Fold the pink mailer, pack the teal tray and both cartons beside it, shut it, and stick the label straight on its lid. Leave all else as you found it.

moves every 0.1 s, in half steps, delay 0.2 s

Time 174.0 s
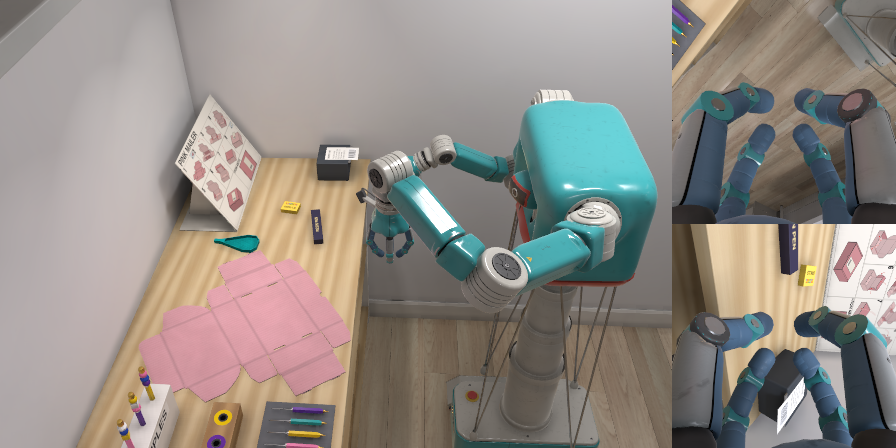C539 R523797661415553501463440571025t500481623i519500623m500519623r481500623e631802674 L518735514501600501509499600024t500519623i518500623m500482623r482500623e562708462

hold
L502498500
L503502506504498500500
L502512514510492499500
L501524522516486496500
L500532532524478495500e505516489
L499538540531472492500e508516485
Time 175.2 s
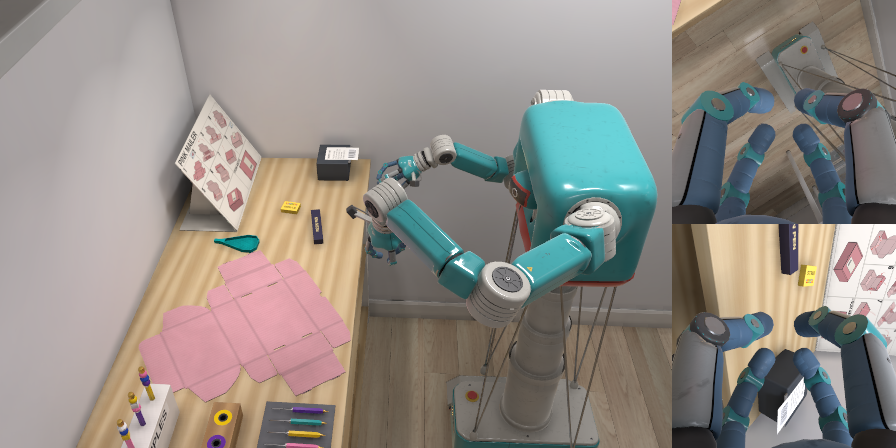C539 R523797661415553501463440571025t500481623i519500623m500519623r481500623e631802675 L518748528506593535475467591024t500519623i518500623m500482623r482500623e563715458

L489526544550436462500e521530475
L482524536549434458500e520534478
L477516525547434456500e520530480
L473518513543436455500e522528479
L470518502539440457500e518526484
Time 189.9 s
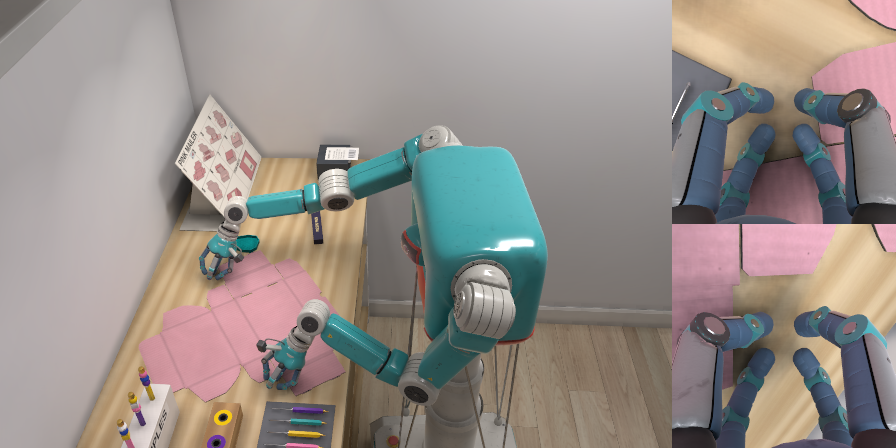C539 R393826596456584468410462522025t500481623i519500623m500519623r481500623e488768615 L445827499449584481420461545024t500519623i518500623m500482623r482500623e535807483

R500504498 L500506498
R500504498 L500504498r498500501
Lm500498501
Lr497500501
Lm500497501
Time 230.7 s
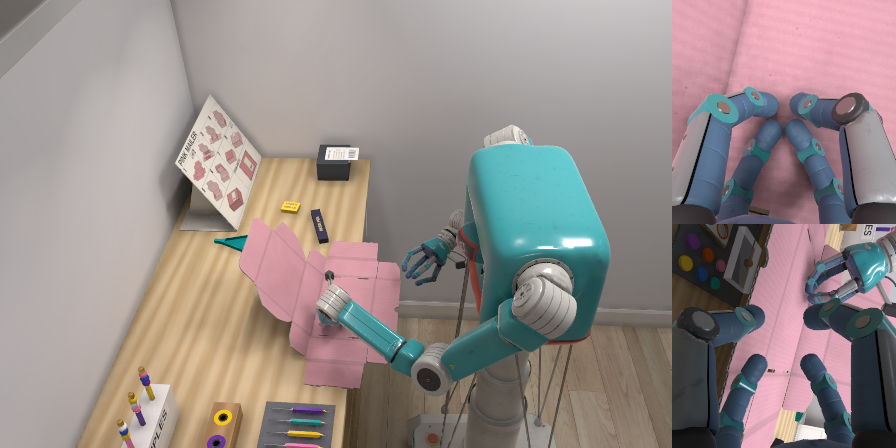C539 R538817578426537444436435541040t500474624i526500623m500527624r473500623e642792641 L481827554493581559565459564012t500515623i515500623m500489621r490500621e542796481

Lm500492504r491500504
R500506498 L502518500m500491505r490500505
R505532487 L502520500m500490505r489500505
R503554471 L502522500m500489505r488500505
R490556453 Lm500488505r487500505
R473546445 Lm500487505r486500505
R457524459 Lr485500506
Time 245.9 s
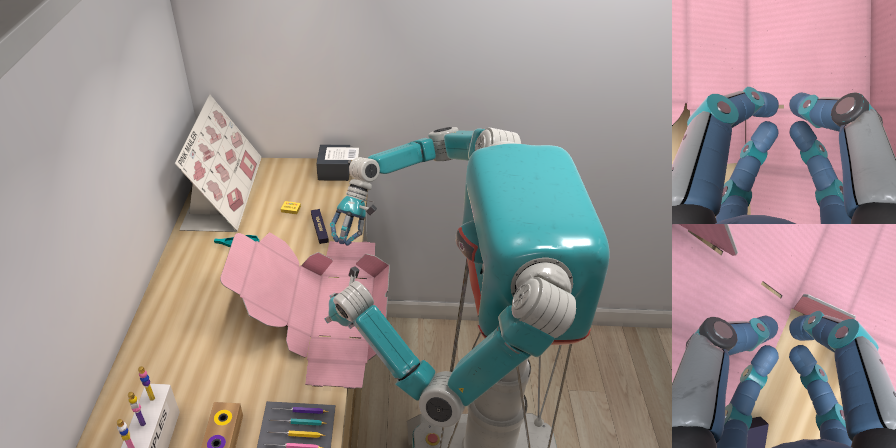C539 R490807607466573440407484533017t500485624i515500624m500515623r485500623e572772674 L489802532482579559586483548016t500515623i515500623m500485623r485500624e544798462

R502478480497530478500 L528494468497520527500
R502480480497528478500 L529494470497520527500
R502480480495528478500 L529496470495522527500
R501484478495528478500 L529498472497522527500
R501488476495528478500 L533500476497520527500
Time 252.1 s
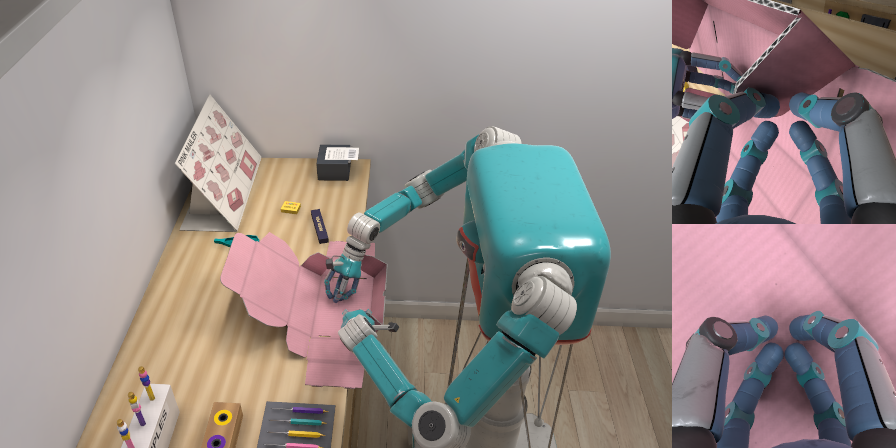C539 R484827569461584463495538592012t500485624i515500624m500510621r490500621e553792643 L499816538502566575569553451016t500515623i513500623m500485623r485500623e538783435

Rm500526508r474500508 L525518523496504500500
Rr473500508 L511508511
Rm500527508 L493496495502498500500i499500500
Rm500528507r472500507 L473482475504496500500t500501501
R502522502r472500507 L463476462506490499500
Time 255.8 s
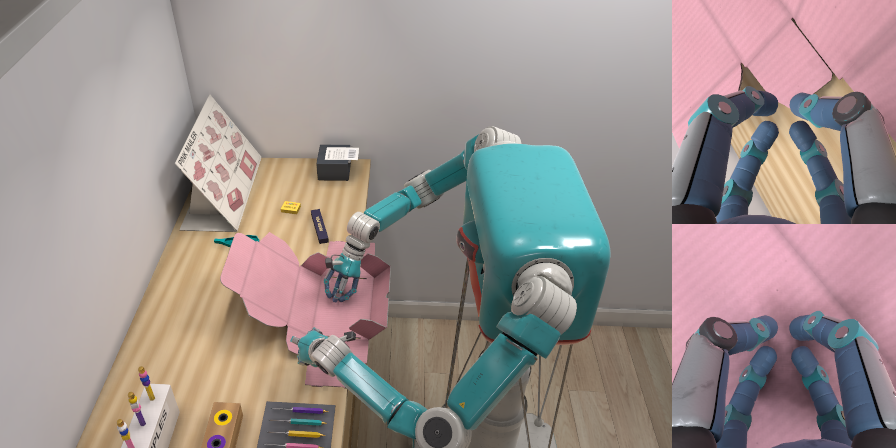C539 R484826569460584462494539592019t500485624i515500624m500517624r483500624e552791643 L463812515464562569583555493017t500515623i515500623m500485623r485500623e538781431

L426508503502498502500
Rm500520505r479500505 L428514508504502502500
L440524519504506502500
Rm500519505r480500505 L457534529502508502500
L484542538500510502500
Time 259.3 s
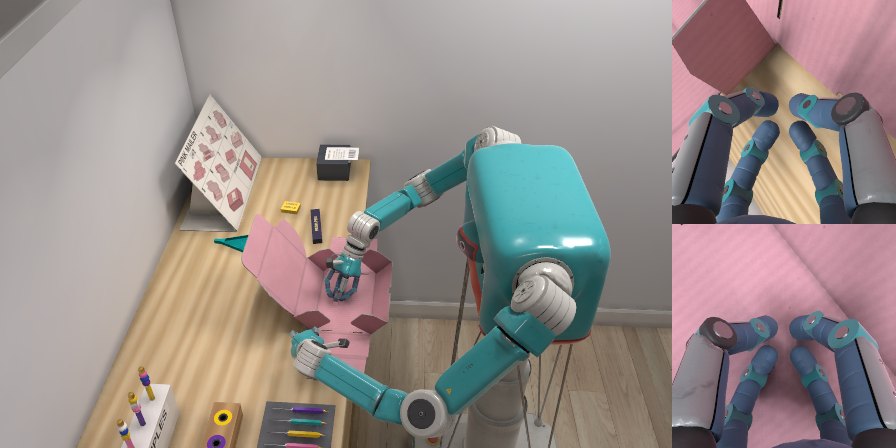C539 R485826569461584463494538592017t500485624i515500624m500515623r485500623e552791643 L464818524484561578578556472015t500514623i515500623m500486623r485500623e532781442

hold
L498500500
hold
R500522500 L502496500500498500500t500505500i504500500m500495500r496500500
L515476494500486500500t500513500i513500500m500487500r487500500
Rr492500504 L529456491500474500500t500514500i515500500m500485500r486500500
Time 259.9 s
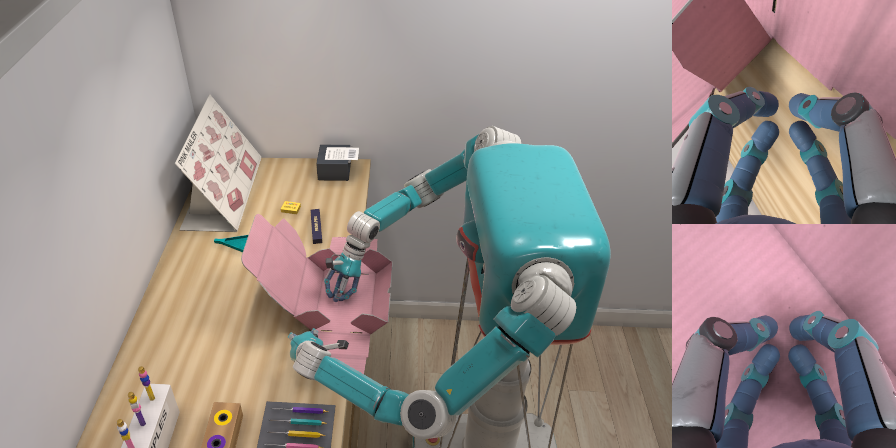C539 R484826569461584463494538592016t500485624i515500624m500514623r486500623e553791643 L464819523484561577578556472015t500514623i515500623m500486623r485500623e532781442

L538450494500470500500
Rm500507504r491500504 L538456502500468500500t500505500i506500500m500494500r494500500
Rm500508504 L535466510500466500500
L532474516502466500500
Rr490500504 L529476521502466500500
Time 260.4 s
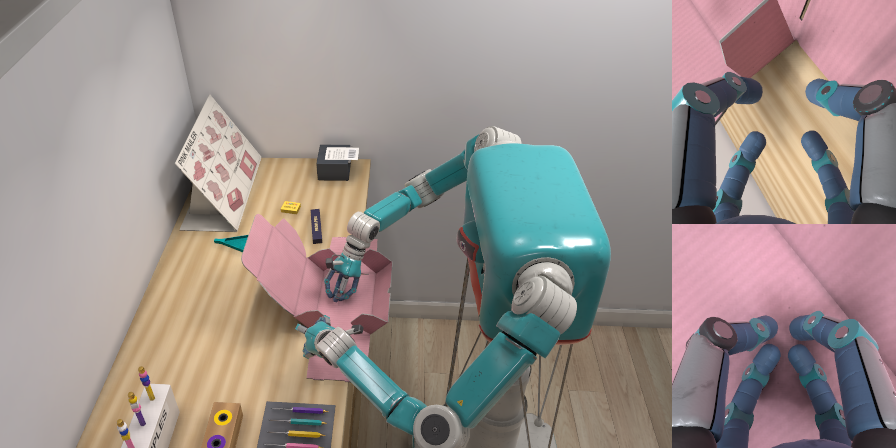C539 R484827569461584463494538592015t500485624i515500624m500513622r487500623e553791643 L471808522467562571582556490044t500529623i529500623m500471623r472500623e538781431

Rm500509504 L529478523500464500500
Rr489500504 L531478523500464500500
L531478523502464500500
Rm500510504 L529480523500464500500
Rr488500504 L529484523500464500500
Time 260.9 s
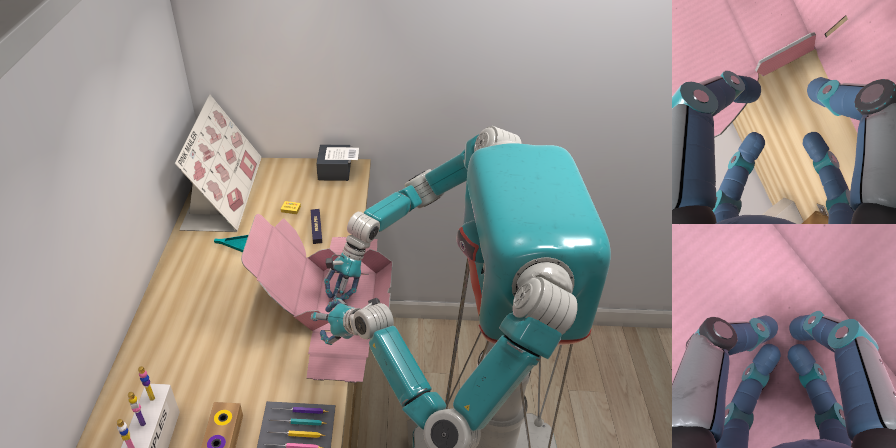C539 R484827569461584463494538592015t500485624i515500624m500513623r487500623e553791643 L480802527445561557581556517046t500530623i529500623m500470623r471500623e544790437

L525490523500464502500
Rm500511505r488500505 L525498523501464506500
R502520500r487500505 L523506523503466508500e523528558
L521512522503466510500e526526553
Rm500512505 L519518522503466510500e531524555
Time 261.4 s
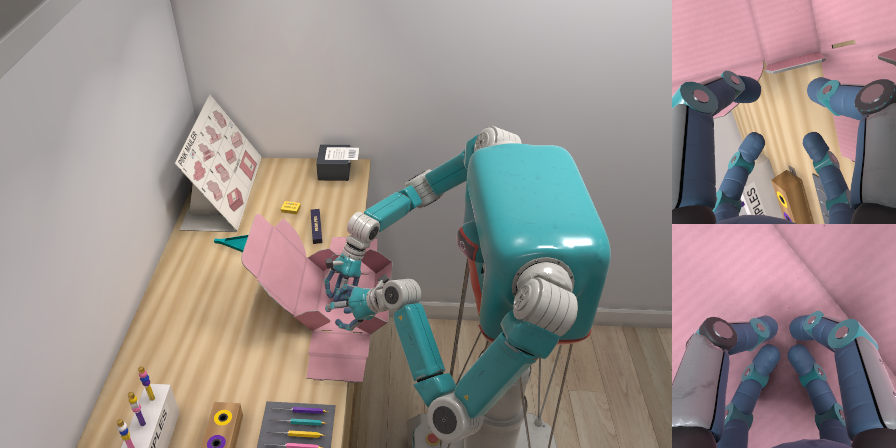C539 R484827569461584463494538592015t500485624i515500624m500513622r487500622e553791643 L488799532428560535570557544046t500530623i529500623m500470623r471500623e549800454

L517522522503468510500
Rm500513505r486500505 L514528518503472508500
R502522500 L510534515501478506500
L501544510500488500500
Rm500514505r485500505 L491554505500498496500
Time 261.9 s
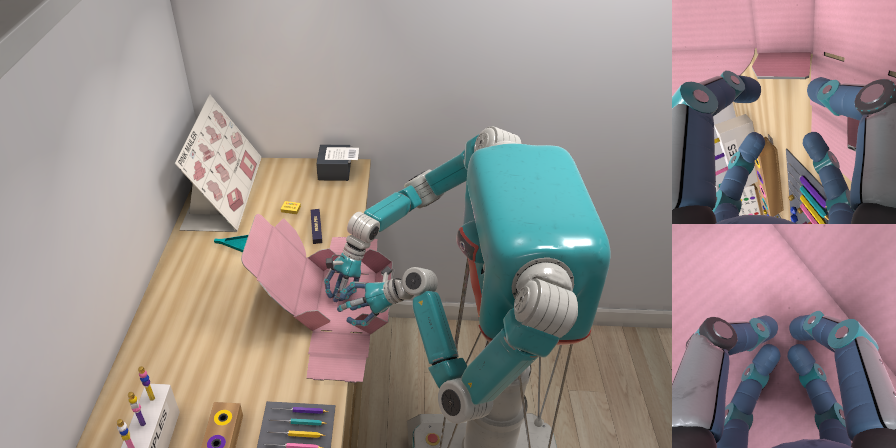C539 R484827569461584463494538592015t500485624i515500624m500513622r487500622e553792643 L493805538416553513548560564046t500530623i529500623m500470623r471500623e557806468

L480552500e499500490
Rr484500506 L470542502500500500500e491496491
Rm500515506 L460524505
L453510508500502498500
Rr483500506 L451510508500502496500
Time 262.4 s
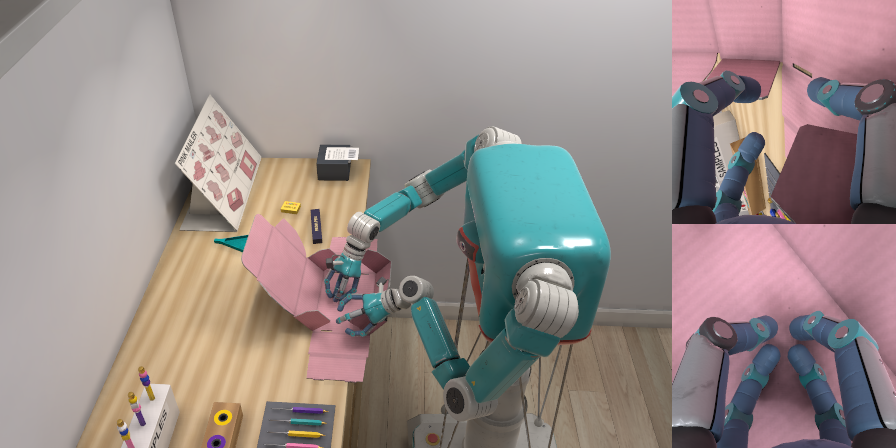C539 R484827569461584463494538592015t500485624i515500624m500513622r487500622e553792643 L490817539416554508545560567046t500530623i529500623m500470623r471500623e559807469

Rm500516506 L448508506500500498500
L450506506500500498500
Rr482500506 L455504507e471484509
Rm500517506 L472500505
hold
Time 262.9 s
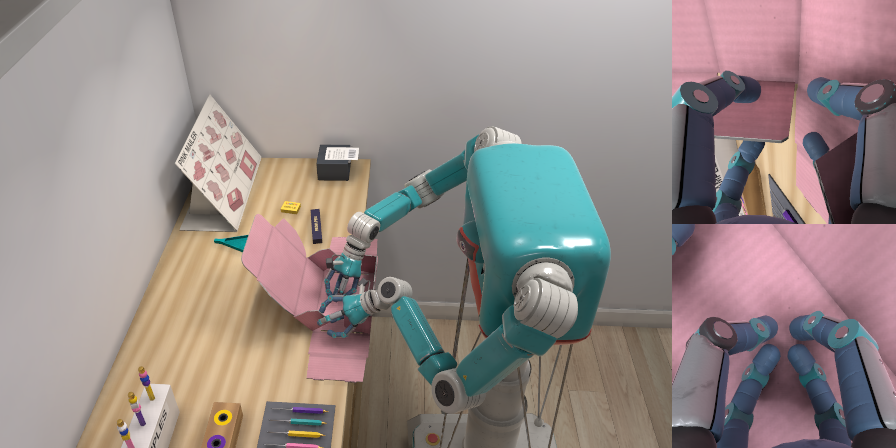C539 R484827569461584463494538592015t500485624i515500624m500513623r487500623e553791643 L477820541418556509547558566046t500530623i529500623m500470623r471500623e553804473

Rr481500506 L498500498500500500500
Rm500518506
hold
Rr480500506 Lt500496500i495500500m500504500r504500500
Rm500519506 Lr505500500
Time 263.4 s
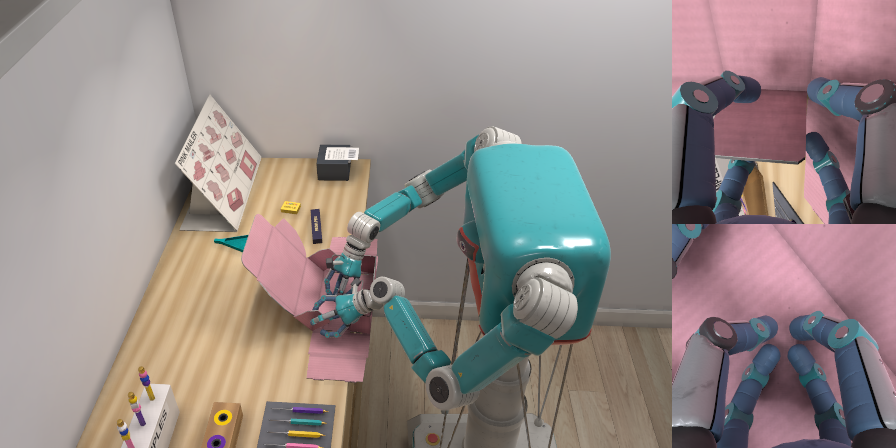C539 R484827569461584463494538592015t500485624i515500624m500513623r487500623e553792643 L474820542418557510548558566046t500530623i529500623m500470623r471500623e550802473

Lt500496500i495500500m500504500r505500500
Rr479500506 Lt500496500i495500500m500504500r505500500
Lt500496500i495500500m500504500r505500500
Rm500520505 Lt500496500i495500500m500504500r505500500
Lt500496500i494500500m500504500r505500500
Rm500521506r478500507 Lt500496500i494500500m500504500r505500500
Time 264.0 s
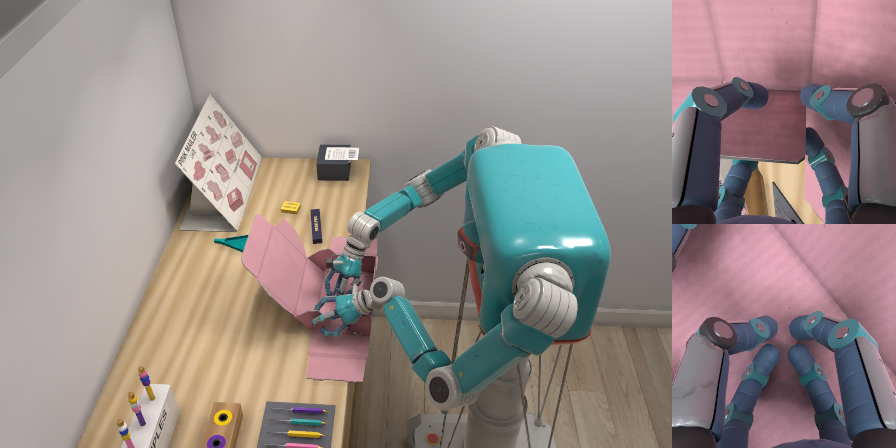C539 R484827569461584463494538592015t500485624i515500624m500513623r487500623e553792643 L474820542418557510548558566034t500523623i523500623m500476623r477500623e550802473

Rr478500506 Lt500496500i494500500m500504500r505500500
Rr477500506 Lt500496500i494500500m500505500r505500500
Lt500496500i494500499m500505500r506500499
Rm500521506 Lt500496500i494500499m500505500r506500499
Lt500496500i494500500m500505500r506500500
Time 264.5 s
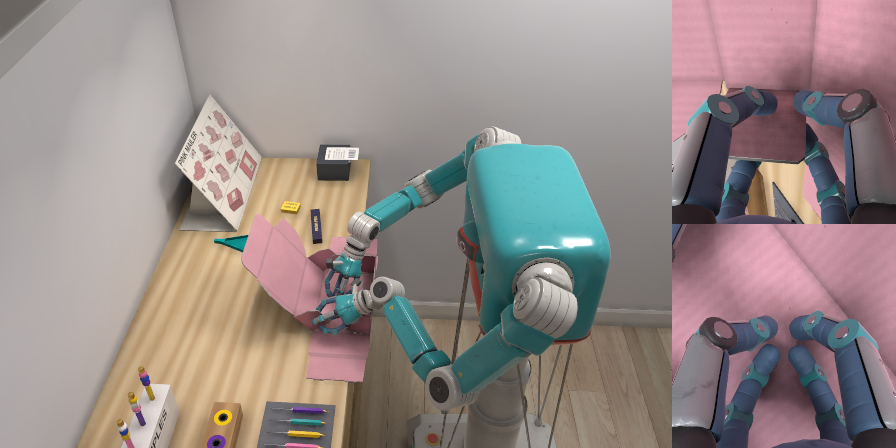C539 R484827569461584463494538592016t500485624i515500624m500514622r487500622e553792643 L474820542418557510548558566022t500517623i515500624m500481623r484500623e550802473

Rm500522507r476500507 Lt500496500i495500500m500505500r505500500
Lt500496500i495500500m500505500r501500500
Lt500495500i500500499m500505500r499500499
Rr475500506 Lt500495500i500500499m500506500
Rm500522506 Lt500495500m500500499
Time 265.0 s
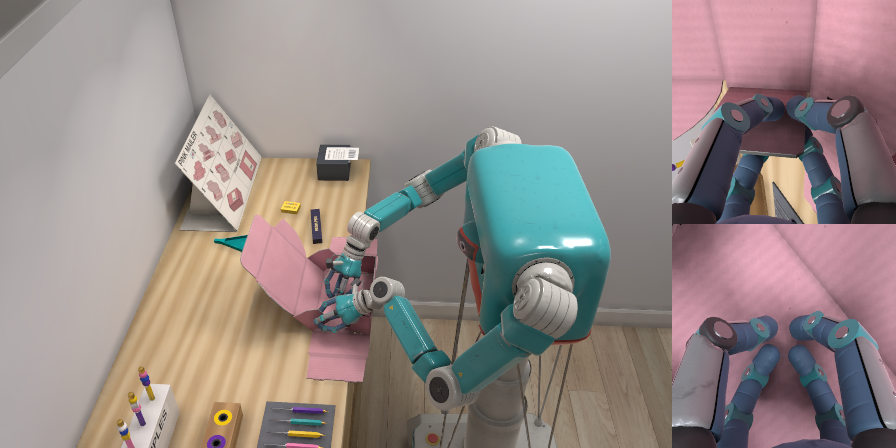C539 R484826569461584463494538592016t500485624i515500624m500514623r487500623e553792643 L474820542418557510548558566010t500511623i509500624m500488623r489500624e550802473

Rm500523506 Lt500495497i488500494m500511494r511500495
Lt500484488i472500480m500527480r526500483
Rr475500506 Lt500475478i463500465m500538464r537500468
Rr474500506 Lt500473476i462500462m500538462r536500465
L498498500t500474478
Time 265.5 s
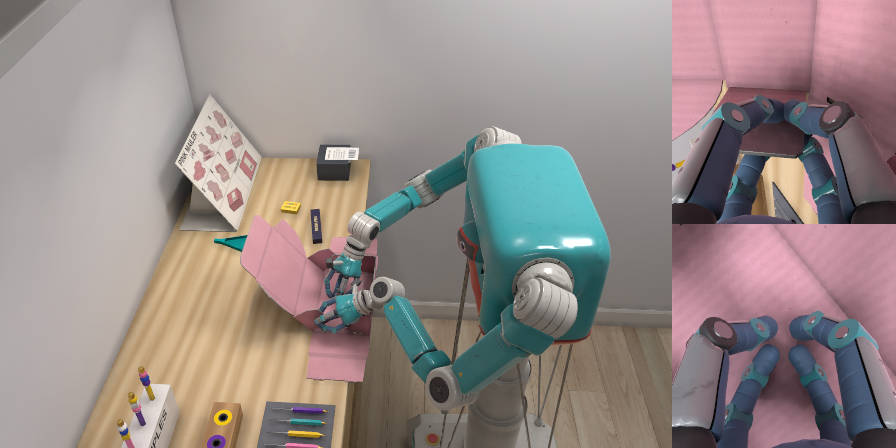C539 R484826569461584463494538592016t500485624i515500624m500514623r486500623e553792643 L474820542418557510548558566003t500507623i507500623m500491623r491500622e550802473

Rm500523507 Lt500475478
hold
Rm500524507
Rr474500506 L500498498
hold
hold
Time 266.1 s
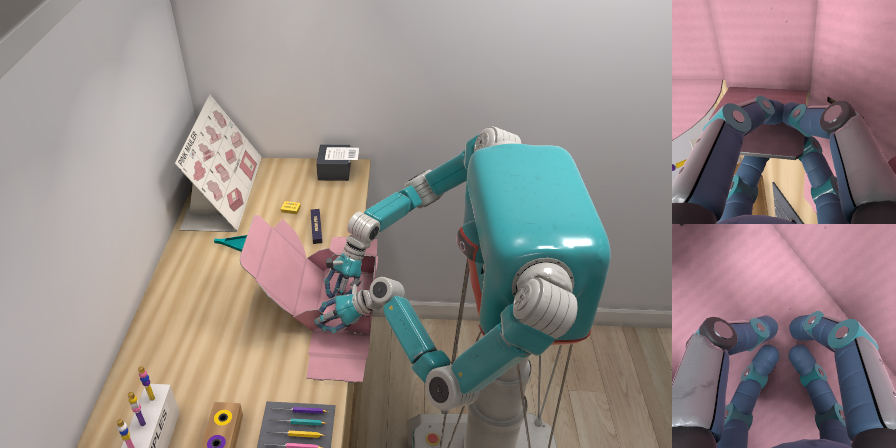C539 R484826569461584463494538592016t500485624i515500624m500514623r486500623e553792643 L474820542418557510548558566001t500506621i507500622m500492623r492500622e550802473

Rr474500506 L500498498
R502522502
Rm500524506
L500498498
L500498498498500500500
Rm500524506
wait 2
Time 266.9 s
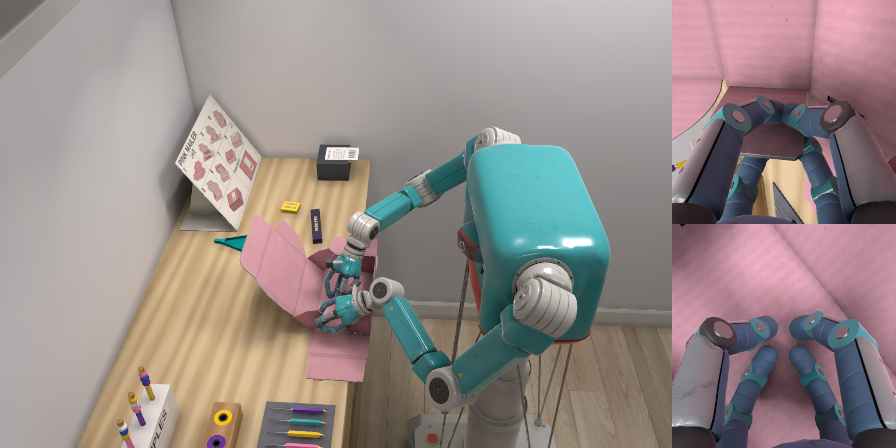C539 R484826569461584463494538592017t500485624i515500624m500515623r485500623e553791643 L474820541418557510548558566001t500506621i507500622m500492623r492500622e550802473

hold
L510506499499500494500
L520514500498500486500
L524522499497500478500
L522528501496500470500t500475479i462500461m500537463
L518534502496498466500
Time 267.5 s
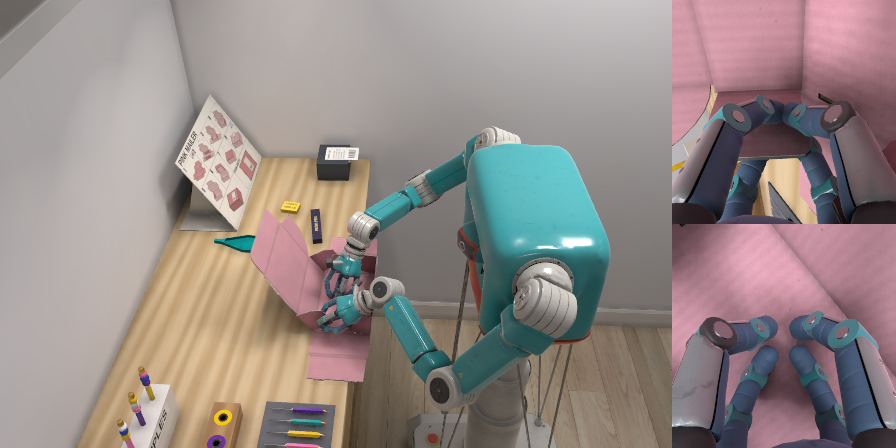C539 R484826569461584463494538592017t500485624i515500624m500515623r485500623e553791643 L476821541422561510552556565001t500506622i507500622m500492622r492500622e550802473

L512536503496500468500
L508528503497500478500
hold
Rr475500507 L502518502
L502518502
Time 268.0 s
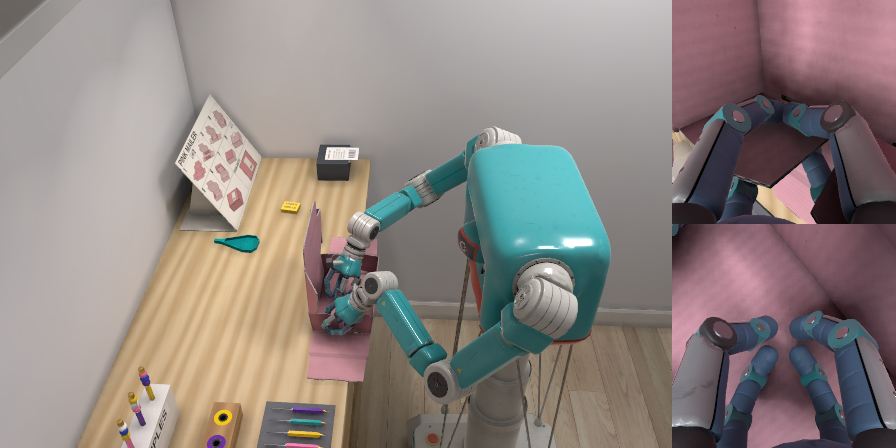C539 R484826569461584463494538592017t500485624i515500624m500515623r485500623e553791643 L479825541436576507561545565001t500506622i507500622m500492622r492500622e549801477

R500520502r476500506
R502498504m500524505
R505474505m500523505
R512450513498502500500m500517503
R520430520495504505500m500499499r498500500e506484532
R530424529495506509500m500483496r517500496e515482541
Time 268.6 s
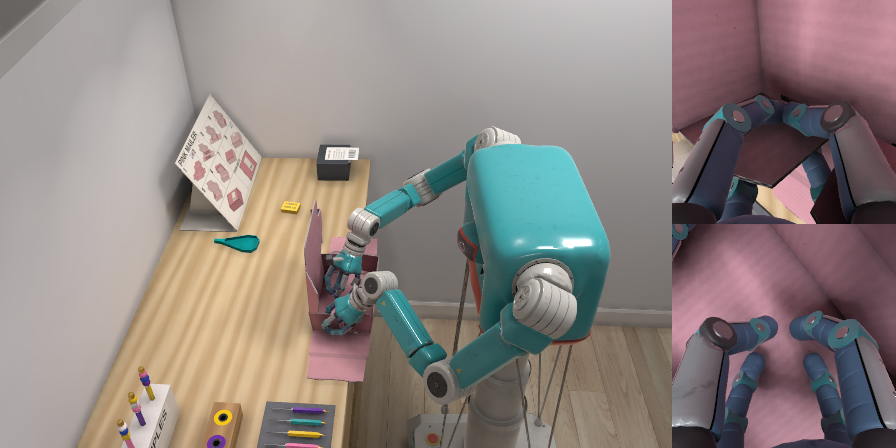C539 R485822570462585463495538592036t500485624i515500624m500534628r466500629e552791644 L479825542436576507561545565001t500506622i507500622m500492622r492500622e549801477

R530422529493506509500m500480495r521500494
R509422505491506511500m500485496r517500495
R481426476489506513500
R461432458489506513500
R452436451489506511500e455500447
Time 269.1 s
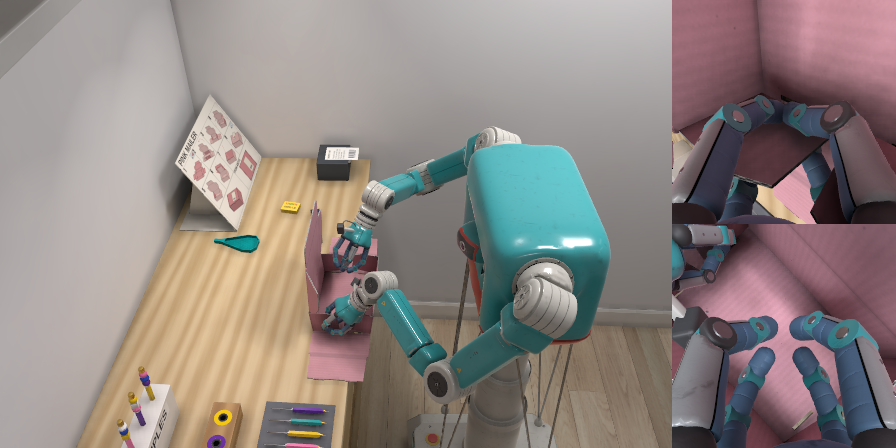C539 R490801574452578460496544590019t500485624i515500624m500517624r483500624e554787651 L479825542436576507561545565001t500506622i507500622m500492622r492500622e549801477

R450440454489506511500e460506438
R447448460491506511500
R439466481495504507500
R434486500
R430502508
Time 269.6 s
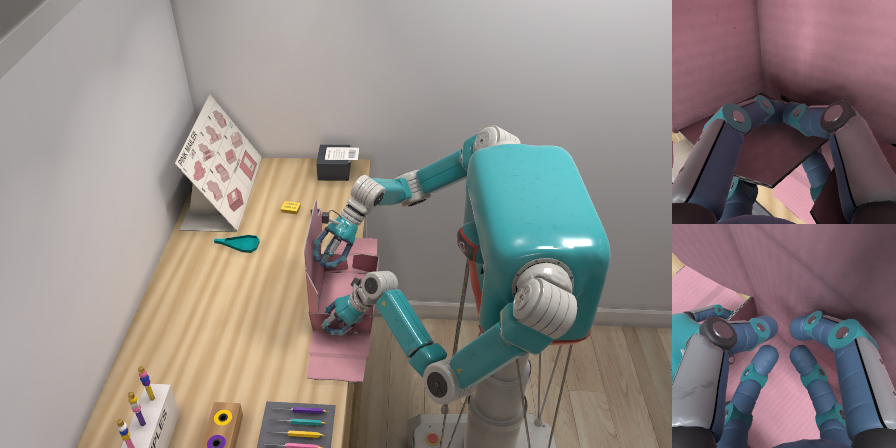C539 R476785562442568456496552586017t500485624i514500624m500515623r485500623e543786638 L479825541436576507561545565001t500506622i507500622m500492622r492500622e549801477

R430508508
R433518510i502500500
R435526510i504500501
R439534511i505500501
R441540509e489490489 L504520502499502494500
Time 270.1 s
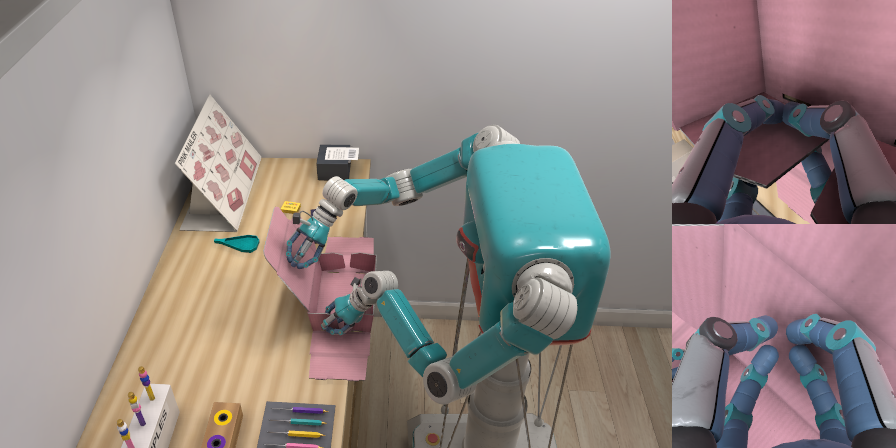C539 R458787563442568456496552585016t500485624i512500622m500514623r485500623e536782633 L479825542435576507561546565001t500506621i507500622m500492622r492500622e549801477

R451542508i503500501
R462538506i500500501m500504502
R478522505i499500500
R496504502m500505502
R518480498m500506502
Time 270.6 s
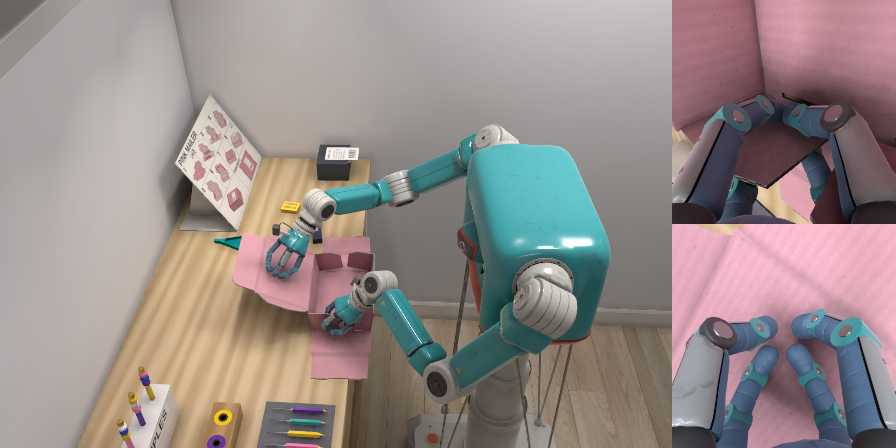C539 R445797565442568456496552585014t500485624i516500624m500512622r485500623e533780629 L479825542436576507561545565001t500506621i507500622m500492622r492500622e549801477

R538464496
R552456494m500505502
R556456493m500504502
R556464493
R557470491m500501500
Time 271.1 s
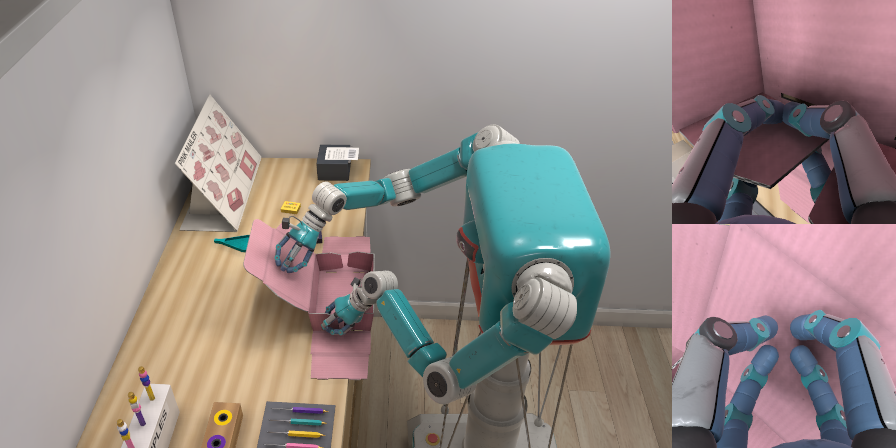C539 R454790564441568456496552585018t500485624i515500623m500516624r485500623e535781632 L479825542436576507561545565001t500506622i507500622m500492622r492500622e549801477

R555474491m500498499e510504515 L502518502
R548480494m500497499
R528490499
hold
R498498500
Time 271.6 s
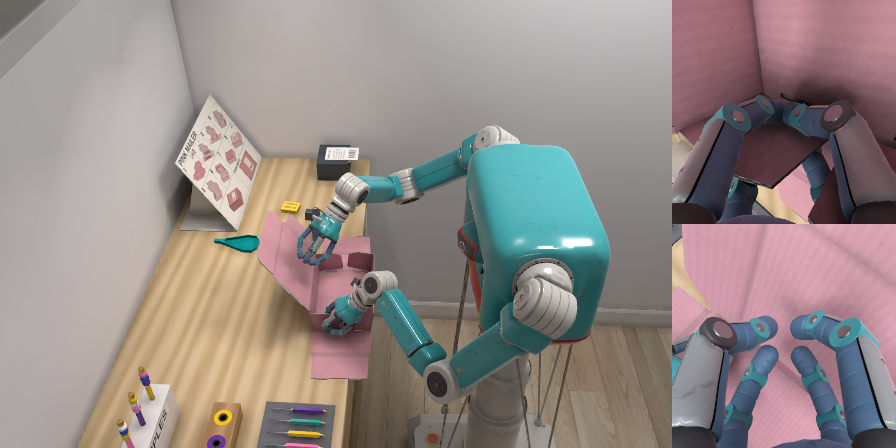C539 R468783562441568456496552585018t500485624i515500623m500516624r485500623e538782635 L479825542436576507561545565001t500506622i507500622m500492622r492500622e549801477

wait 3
R498500500
R496500500
hold
R498500500
hold
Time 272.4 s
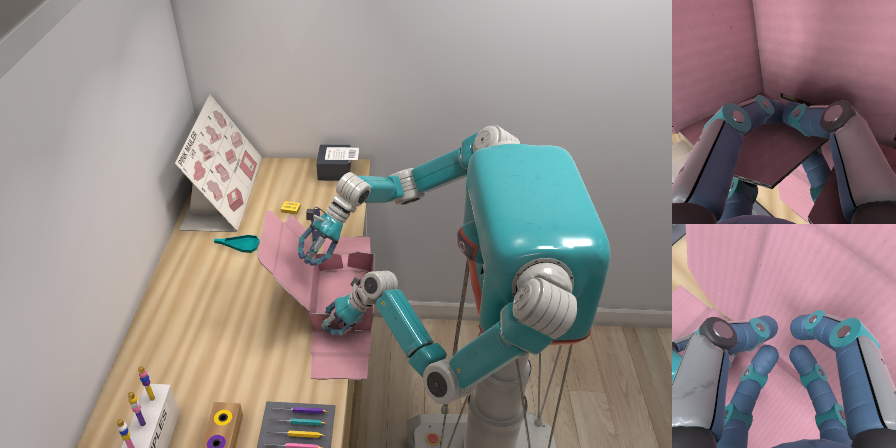C539 R468783562442568456496552585017t500485624i515500623m500515624r485500623e538783635 L479825542436576507561545565001t500506622i507500622m500492622r492500622e549801477

hold
L504524504499496492500
L504528504499490488500
L504526504499492490500
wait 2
R505500471498492502500
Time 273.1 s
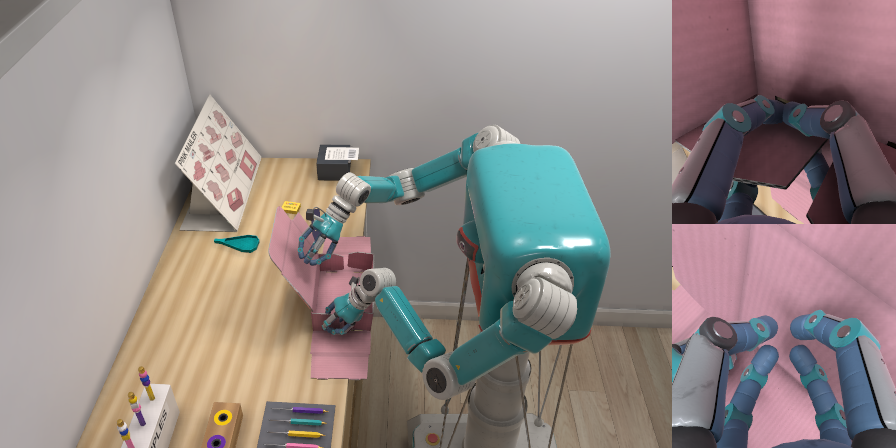C539 R468783562442568456496552585017t500485624i515500623m500515624r485500623e538783635 L479826542439579504560543568001t500506622i507500622m500492622r492500622e549801480

R509502441498484504500
R513502420498480504500
R512504414496478504500
R501508423496482502500e485498461
R487510441496488502500
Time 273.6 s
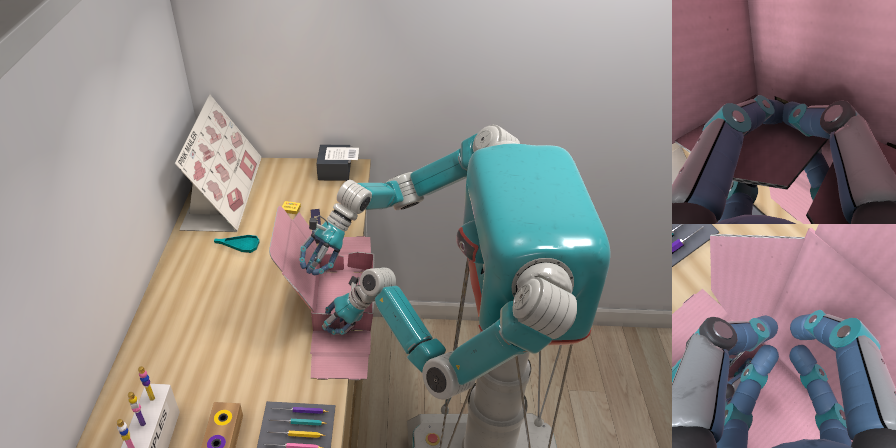C539 R470783551445566449486553584017t500485624i515500623m500515624r485500623e536783629 L480826542439579504560543568001t500506622i507500622m500492622r492500622e549801480

R473512457498492500500
R462514472
R459518481500500500500
R458522487
R456524489
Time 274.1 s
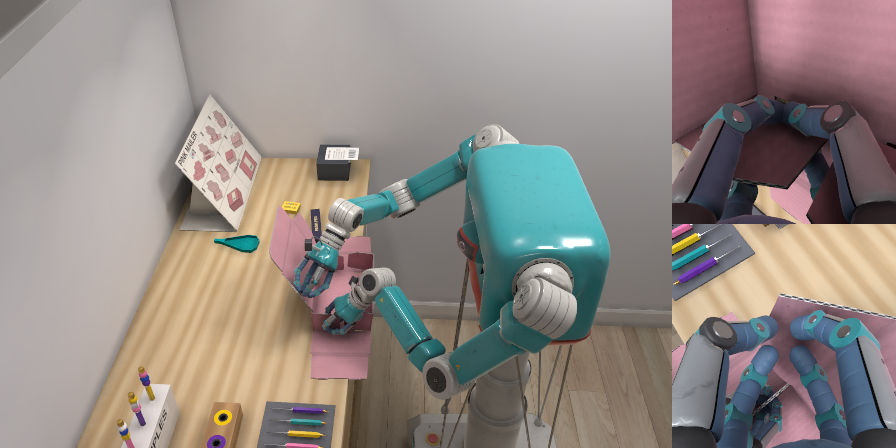C539 R466787535449564442477554581017t500485624i515500623m500515624r485500623e532782619 L480826542439579504560543568001t500506622i507500622m500492622r492500622e549801480

R457524491
R463522494
R473516497
R504498498m500501500
R534480500e506506517
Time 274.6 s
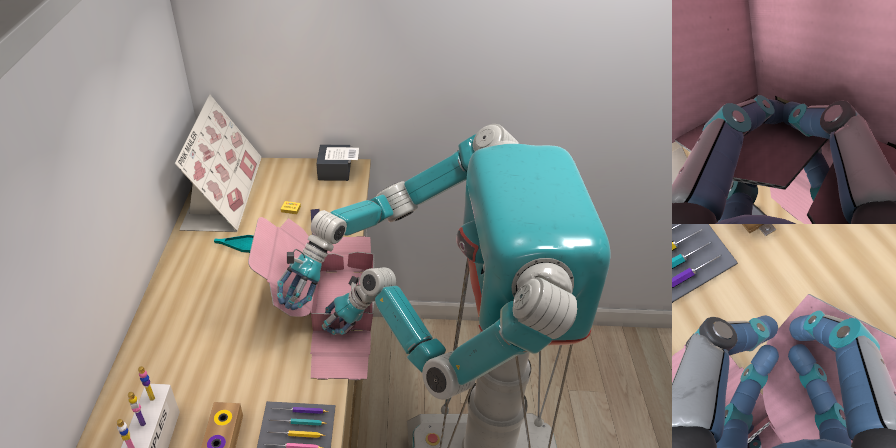C539 R455793532449564443477554581016t500485624i515500623m500514623r485500623e530779614 L479826542438579504560543568001t500506622i507500622m500492622r492500622e549801480

R549472502
R551472504m500502501
R547472503
R538476502
R522486501
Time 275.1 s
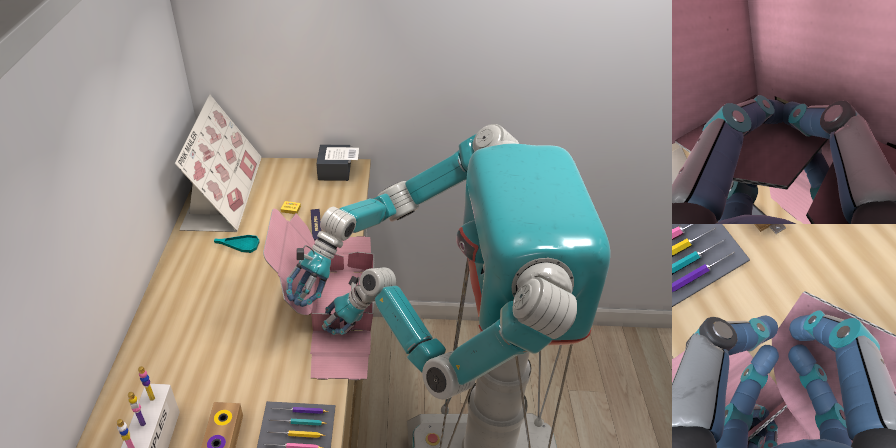C539 R463789532449564443477554581016t500485624i515500623m500514623r485500623e531781617 L480826542439579504560543568001t500506622i507500622m500492622r492500622e549801480

hold
hold
hold
R510498531t500493499i508500500m500508500r492500500
R523500562t500484499i516500500m500516500r484500500
